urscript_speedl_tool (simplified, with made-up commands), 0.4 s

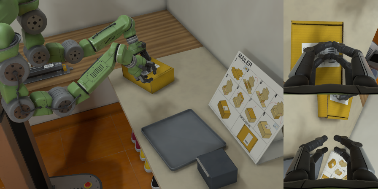R -59 957 1462, 47 77 44, 51 -64 57, 15, tips 18 -15 147, 18 16 147, -18 16 146, -18 -16 147. L -88 1036 1638, 30 88 -36, -77 0 -64, 0, tips 19 8 142, 18 -2 142, -18 -6 141, -18 5 141. Base. Camera 1134, -6 59 81, 99 10 0

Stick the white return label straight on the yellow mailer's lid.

right: speedl(in_tool([0.000, 0.000, 0.000, 0.00, 0.00, 0.00]), a=5)
right: rq_move(225)
right: set_thumb([0.000, 0.000, 0.000])
right: set_index([0.000, 0.000, 0.000])
right: set_middle([0.000, 0.000, 0.000])
right: set_ring([0.000, 0.000, 0.000])
left: speedl(in_tool([0.002, -0.001, -0.003, 0.00, 0.00, 0.00]), a=5)
left: rq_move(255)
left: set_thumb([0.001, 0.038, 0.026])
left: set_index([0.000, -0.047, 0.044])
left: set_middle([0.000, -0.046, 0.040])
left: set_ring([0.000, 0.047, 0.042])
set_base([0.000, 0.000, 0.000])
